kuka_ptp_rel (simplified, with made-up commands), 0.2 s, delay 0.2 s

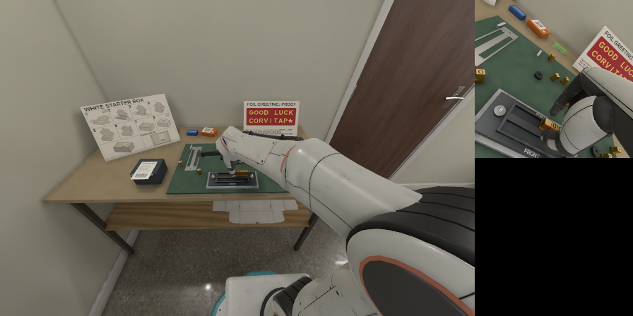R joints -23 -8 122 -45 39 39, 562 149 71, 5 -4 -100, 100 -7 6, 17, tips 21 39 177, 21 93 178, 9 62 104, -14 57 93, -30 56 84. Torso joints 313. Base. Head -3 40. Camera 26 153 590, 77 -3 -64, -4 -100 0

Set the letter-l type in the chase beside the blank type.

PTP_REL {A1 -2.23, A2 3.24, A3 -3.95, A4 2.39, A5 -0.67, A6 -2.79}
GRIP(17.7)
